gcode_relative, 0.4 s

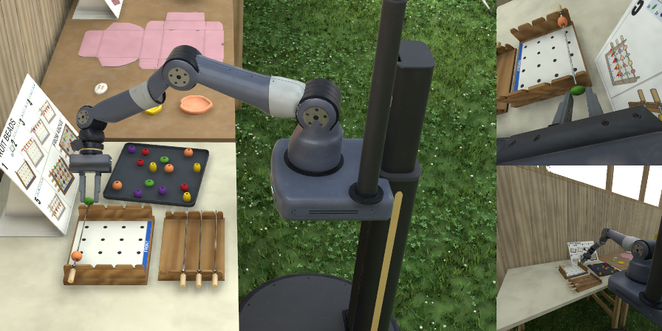R 680 22 53, 1 71 -71, 100 -1 0, 26. Base. Camera 316 1633 1376, -4 -80 -60, -100 3 2

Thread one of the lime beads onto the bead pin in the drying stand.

G91 G1 X-0.6 Y14.6 Z1.1 A0.0 B0.0 C0.0 S0.0
